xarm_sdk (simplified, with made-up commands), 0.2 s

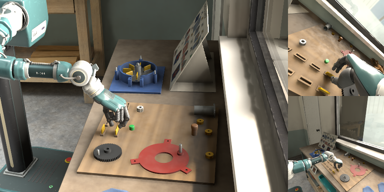R 604 -408 57, 1 0 -100, 99 11 1, 16, tips 15 31 125, 24 62 126, 6 62 125, -10 40 66, -22 40 59. Base. Camera 1097 -1705 906, -25 84 -47, 96 27 -3
arm.set_servo_cartesian([603.5, -408.0, 57.4, 179.5, 0.0, 96.3])
arm.set_gripper_position(145)
arm.move_thumb(14.8, 30.8, 124.8)
arm.move_index(24.1, 62.4, 125.6)
arm.move_middle(6.1, 61.9, 125.2)
arm.move_ring(-10.3, 40.1, 65.8)
arm.move_little(-21.7, 39.5, 59.0)
base.move(0.0, 0.0, 0.0)

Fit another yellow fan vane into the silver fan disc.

arm.set_servo_cartesian([603.2, -408.5, 50.5, 179.5, 0.0, 96.3])
arm.move_thumb(14.9, 30.5, 124.8)
arm.move_index(24.1, 62.5, 125.6)
arm.move_middle(6.1, 62.5, 125.2)
arm.move_ring(-10.3, 40.2, 66.0)
arm.move_little(-21.4, 39.5, 59.1)
